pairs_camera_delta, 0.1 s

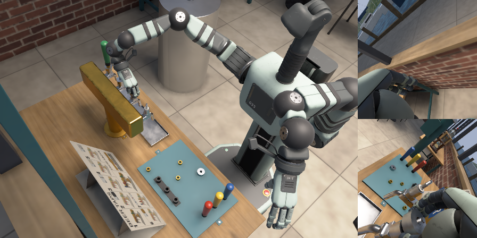R -199 -115 1275, -1 63 78, 54 66 -52, 27, tips 12 19 104, 20 59 105, 5 58 105, -9 37 47. L 223 211 722, -7 58 81, 8 -81 59, 81, tips 13 10 103, 18 -89 104, 3 -89 105, -11 -90 102. Base. Camera 1237, 7 -58 -81

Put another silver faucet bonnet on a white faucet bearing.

R: position x=+0 y=+0 z=-1 grip=-15 thumb thumb_x=+1 thumb_y=+8 thumb_z=-2 index index_x=-1 index_y=-4 index_z=-1 middle middle_x=+0 middle_y=-2 middle_z=+0 ring ring_x=+0 ring_y=+0 ring_z=+0 | L: position x=+0 y=+0 z=+0 rotation rx=+0.1 ry=+0.0 rz=+0.0 | base forward=+0 left=+0 turn_left=+0.0
